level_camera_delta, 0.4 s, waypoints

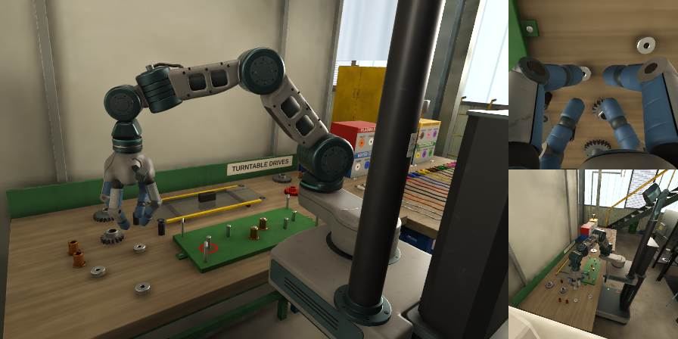R -263 334 655, -1 100 1, -98 -1 17, 38, tips 0 -29 158, 28 0 157, 0 28 158, -29 0 157. Base. Camera 443, 2 30 96, 100 -6 0

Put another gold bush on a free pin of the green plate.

R407516468499500499501t500500500i500500500m500500500r500500500 B500500500
